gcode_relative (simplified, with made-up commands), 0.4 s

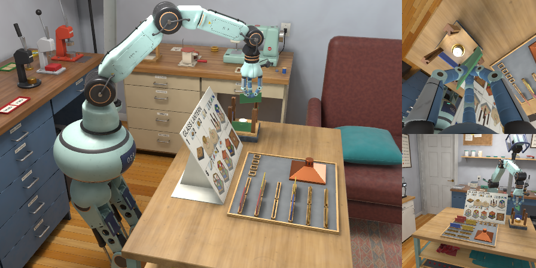R 544 264 1071, 2 3 -100, 30 -95 -3, 1, tips 0 -11 147, 6 4 146, -6 4 146. Base. Camera 742 -1400 1780, -21 85 -48, 97 24 0

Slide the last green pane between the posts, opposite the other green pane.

G91 G1 X-29.8 Y67.3 Z-4.8 A0.3 B1.9 C-12.4 S0.0
